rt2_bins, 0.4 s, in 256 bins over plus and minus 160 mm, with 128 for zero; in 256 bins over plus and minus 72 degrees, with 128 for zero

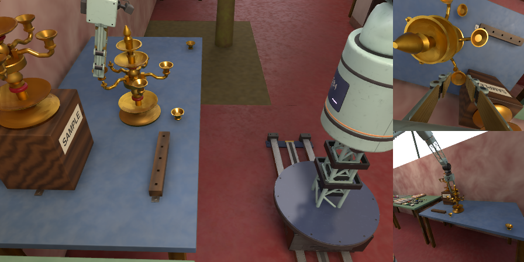R 952 35 274, 25 5 -97, -18 98 1, 49. Base. Camera 595 912 784, 3 -74 -67, -100 -4 0

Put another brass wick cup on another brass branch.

0 130 119 122 128 128 131 197 128 128 128
